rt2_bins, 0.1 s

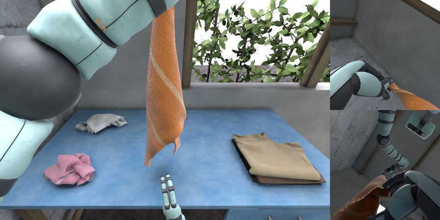R 437 2 985, 90 24 37, -37 -3 93, 63, tips 13 2 105, 18 77 105, 3 77 105. L 546 12 1460, 62 40 -67, -56 -36 -74, 0, tips 27 -50 97, 16 -42 104, 4 -31 98. Base. Head 0 24. Camera 147 0 1405, 86 0 -51, 0 -100 0

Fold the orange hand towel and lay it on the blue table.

0 129 127 128 135 128 132 54 128 128 128 128 129 128 128 129 128 128 128 128 128 128 128 255 128 128 128 128 128 128 128 128 128 128 128 128 128 128
